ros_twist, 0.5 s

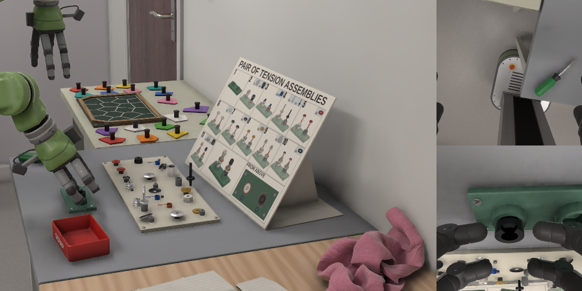R 404 -193 29, 52 3 -86, -5 100 1, 36, tips 18 -25 131, 18 27 131, -18 24 130, -18 -24 130. L 369 198 201, 0 0 -100, 20 -98 0, 126, tips 18 74 147, 18 -74 147, -18 -74 147, -18 74 147. Base. Camera 261 -1535 587, 28 90 -32, 96 -29 2

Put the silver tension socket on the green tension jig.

right_twist: {linear: {x: 0.003, y: 0.001, z: 0.021}, angular: {x: 0.00, y: 0.00, z: -0.01}}
right_gripper: {position: 0.032}
right_thumb: {thumb_x: 0.000, thumb_y: 0.000, thumb_z: 0.000}
right_index: {index_x: 0.000, index_y: -0.002, index_z: 0.000}
right_middle: {middle_x: 0.000, middle_y: 0.000, middle_z: 0.000}
right_ring: {ring_x: 0.000, ring_y: 0.000, ring_z: 0.000}
left_twist: {linear: {x: 0.000, y: 0.000, z: 0.000}, angular: {x: 0.00, y: 0.00, z: 0.00}}
left_gripper: {position: 0.126}
left_thumb: {thumb_x: 0.000, thumb_y: 0.000, thumb_z: 0.000}
left_index: {index_x: 0.000, index_y: 0.000, index_z: 0.000}
left_middle: {middle_x: 0.000, middle_y: 0.000, middle_z: 0.000}
left_ring: {ring_x: 0.000, ring_y: 0.000, ring_z: 0.000}
cmd_vel: {linear: {x: 0.000, y: 0.000}, angular: {z: 0.000}}
